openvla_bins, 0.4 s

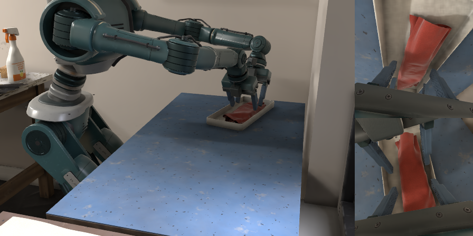R 232 -48 1486, 25 69 68, 86 17 -48, 74. L 260 -61 1538, -21 98 -6, 87 16 -47, 74. Base. Camera 475, 1 -95 -32

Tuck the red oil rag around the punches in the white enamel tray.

125 144 135 128 128 128 165 125 142 135 130 128 128 166 128 128 128
